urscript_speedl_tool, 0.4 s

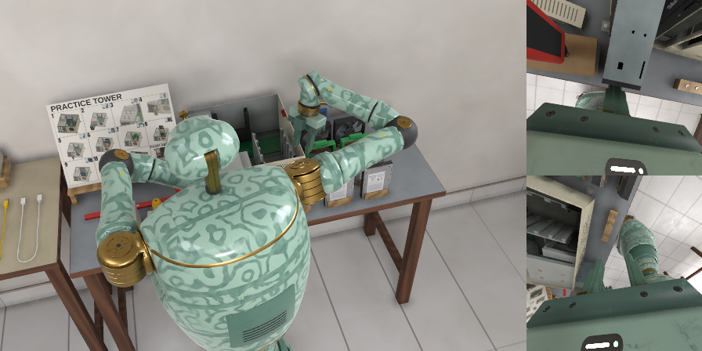R 57 1158 1289, -15 98 -14, 73 1 -68, 38. L -226 1351 1186, -8 94 34, 97 0 23, 0. Base. Camera 2238, -4 70 71, 100 6 0

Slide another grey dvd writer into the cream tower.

speedl(in_tool([0.000, 0.000, 0.000, 0.00, 0.00, 0.00]), a=5) # right
rq_move(168) # right
speedl(in_tool([0.089, 0.000, 0.033, 0.00, 0.00, 0.00]), a=5) # left
rq_move(255) # left
set_base([0.000, 0.000, 0.000])
